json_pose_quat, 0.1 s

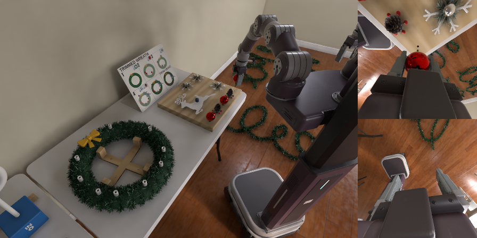R 316 -441 1065, 0 0 -100, 0 -100 0, 94. L 544 76 857, -1 1 -100, 98 -17 -1, 56. Base. Camera -489 774 1652, 69 -20 -70, -27 -96 0
{"right": {"position": [0.316, -0.441, 1.065], "rotation": [0.001, -1.000, 0.000, 0.001], "gripper": 0.094}, "left": {"position": [0.544, 0.076, 0.857], "rotation": [0.006, -0.766, -0.642, 0.001], "gripper": 0.056}, "base": [0.000, 0.000, 0.000]}

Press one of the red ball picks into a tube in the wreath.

{"right": {"position": [0.316, -0.440, 1.066], "rotation": [0.000, -1.000, 0.000, 0.001]}, "left": {"position": [0.544, 0.077, 0.858], "rotation": [0.005, -0.766, -0.642, 0.001], "gripper": 0.046}}
